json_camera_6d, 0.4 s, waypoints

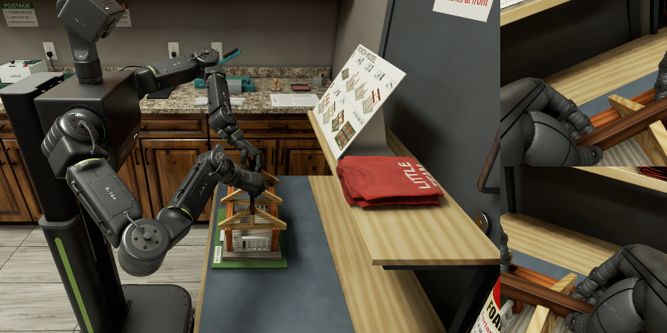R 5 70 1051, 5 52 85, 100 -2 -4, 7, tips 12 30 104, 18 50 107, 3 50 105, -9 34 56, -18 33 50. L 4 23 1132, 0 100 9, -100 0 0, 7, tips 13 -30 104, 18 -50 106, 3 -50 105, -8 -34 56, -18 -33 50. Base. Camera 812, 0 -87 -50
{"right": {"position": [0.005, 0.070, 1.051], "rotation": [0.009, -0.855, 0.518, 0.999, -0.016, -0.043], "gripper": 0.007, "thumb": [0.012, 0.030, 0.104], "index": [0.018, 0.050, 0.107], "middle": [0.003, 0.050, 0.105], "ring": [-0.009, 0.034, 0.056], "little": [-0.018, 0.033, 0.050]}, "left": {"position": [0.004, 0.023, 1.132], "rotation": [-0.001, 0.087, -0.996, -1.000, 0.005, 0.002], "gripper": 0.007, "thumb": [0.013, -0.030, 0.104], "index": [0.018, -0.050, 0.106], "middle": [0.003, -0.050, 0.105], "ring": [-0.008, -0.034, 0.056], "little": [-0.018, -0.033, 0.050]}, "base": [0.000, 0.000, 0.000]}

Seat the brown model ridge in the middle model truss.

{"right": {"position": [0.005, 0.074, 1.054], "rotation": [0.010, -0.861, 0.509, 0.999, -0.013, -0.042], "gripper": 0.000, "thumb": [0.013, 0.042, 0.100], "index": [0.018, 0.042, 0.104], "middle": [0.003, 0.045, 0.102], "ring": [-0.009, 0.034, 0.056], "little": [-0.018, 0.033, 0.051]}, "left": {"position": [0.004, 0.024, 1.134], "rotation": [0.007, 0.096, -0.995, -1.000, 0.008, -0.006], "gripper": 0.000, "thumb": [0.014, -0.045, 0.099], "index": [0.018, -0.041, 0.104], "middle": [0.004, -0.045, 0.103], "ring": [-0.008, -0.033, 0.055], "little": [-0.017, -0.033, 0.050]}, "base": [0.000, 0.000, 0.000]}
